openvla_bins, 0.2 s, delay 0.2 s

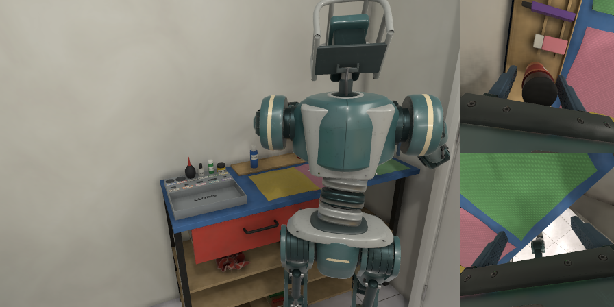R 707 -6 1452, 6 93 37, 96 4 -27, 110. L 380 -51 1672, 31 85 42, 31 33 -89, 68. Base. Camera 685, -6 -93 -37

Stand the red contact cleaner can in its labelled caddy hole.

128 128 128 128 128 128 255 128 128 128 128 128 129 134 128 128 128
